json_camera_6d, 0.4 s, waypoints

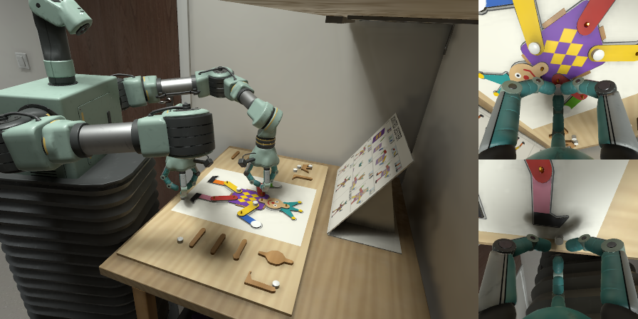R -182 101 943, -4 90 44, -69 29 -66, 26, tips 0 -21 133, 18 11 133, -18 10 132. L 75 91 971, -3 90 43, -93 -18 31, 10, tips 0 13 132, 11 -7 132, -11 -6 132. Base. Camera 547, 4 -90 -44
{"right": {"position": [-0.182, 0.101, 0.943], "rotation": [0.721, 0.326, -0.611, -0.692, 0.293, -0.660], "gripper": 0.026, "thumb": [0.000, -0.021, 0.133], "index": [0.018, 0.011, 0.133], "middle": [-0.018, 0.010, 0.132]}, "left": {"position": [0.075, 0.091, 0.971], "rotation": [-0.361, 0.393, -0.846, -0.932, -0.182, 0.313], "gripper": 0.010, "thumb": [0.000, 0.013, 0.132], "index": [0.011, -0.007, 0.132], "middle": [-0.011, -0.006, 0.132]}, "base": [0.000, 0.000, 0.000]}

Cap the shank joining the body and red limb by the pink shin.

{"right": {"position": [-0.181, 0.113, 0.947], "rotation": [0.721, 0.326, -0.611, -0.692, 0.293, -0.660], "gripper": 0.014, "thumb": [0.000, -0.017, 0.132], "index": [0.014, 0.008, 0.130], "middle": [-0.014, 0.008, 0.131]}, "left": {"position": [0.074, 0.101, 0.975], "rotation": [-0.362, 0.393, -0.846, -0.932, -0.187, 0.312], "gripper": 0.000, "thumb": [0.000, -0.003, 0.119], "index": [-0.010, 0.006, 0.112], "middle": [0.011, 0.006, 0.111]}, "base": [0.000, 0.000, 0.001]}
